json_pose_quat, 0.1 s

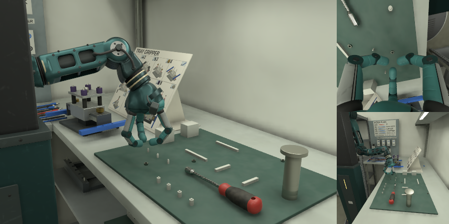R -5 -378 63, 0 0 -100, 70 72 0, 21, tips 0 -19 136, 16 9 136, -16 9 137. Base. Camera -711 -10 361, 82 -51 -26, -53 -85 0
{"arm": {"position": [-0.005, -0.378, 0.063], "rotation": [0.002, 0.375, 0.927, 0.001], "gripper": 0.021, "thumb": [0.000, -0.019, 0.136], "index": [0.016, 0.009, 0.136], "middle": [-0.016, 0.009, 0.137]}, "base": [0.000, 0.000, 0.000]}

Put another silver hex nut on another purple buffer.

{"arm": {"position": [-0.005, -0.379, 0.052], "index": [0.016, 0.010, 0.136], "middle": [-0.016, 0.010, 0.136]}}
